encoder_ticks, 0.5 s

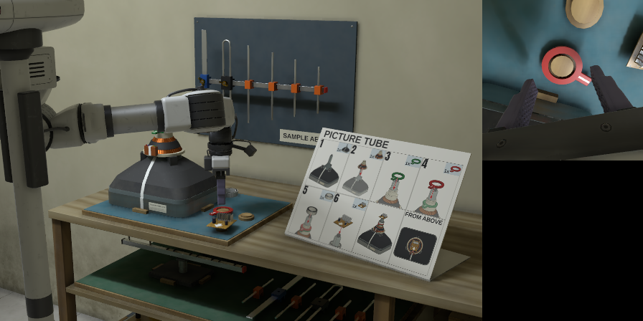R joints 48 95 -103 88 95 -78 89, 802 -53 68, 0 -1 -100, -77 -64 1, 66. Torso joints 584. Camera -603 -1188 632, 77 59 -25, 60 -80 0
2593,3130,874,3049,3132,1165,3064,66,584

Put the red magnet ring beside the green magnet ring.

2588,3097,856,3032,3104,1185,3059,66,584
